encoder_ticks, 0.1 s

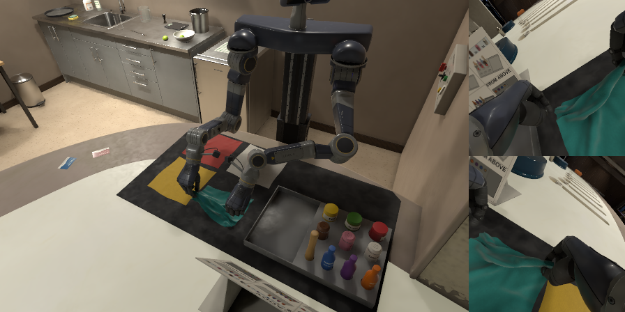R joints 30 19 -25 92 12 -70 6, 546 -247 77, 3 12 -99, 99 -13 1, 0, tips 14 40 123, 17 53 123, 7 45 63, -10 43 56, -22 42 51. L joints 7 59 -83 68 29 -58 64, 575 -69 77, -1 -12 -99, -99 16 -1, 0, tips 10 -54 118, 19 -46 120, 6 -45 63, -10 -43 56, -22 -42 51. Torso joints 790. Base. Camera 1193 233 989, -67 -31 -67, -38 92 -4
2390,2261,1764,3091,2181,1249,2119,0,14,40,123,17,53,123,7,45,63,-10,43,56,-22,42,51,2123,2717,1107,2818,2375,1389,2775,0,10,-54,118,19,-46,120,6,-45,63,-10,-43,56,-22,-42,51,790,0,0,2048

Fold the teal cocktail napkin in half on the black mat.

2386,2273,1765,3090,2180,1240,2124,0,18,60,114,21,34,114,7,44,64,-10,43,56,-21,41,52,2122,2725,1113,2818,2384,1384,2767,0,15,-43,125,16,-55,125,6,-44,75,-10,-40,66,-21,-39,60,790,0,0,2048
